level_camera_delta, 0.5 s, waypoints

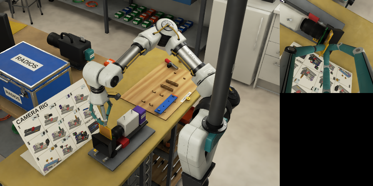R -155 1060 1066, 5 100 4, -63 6 -77, 2, tips 0 -9 199, 6 3 199, -5 3 199. Base. Camera 1300, 0 64 77, 100 -1 0

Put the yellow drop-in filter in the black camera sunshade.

R501540500511500492499t500509496i496493498m506492497 B500500500
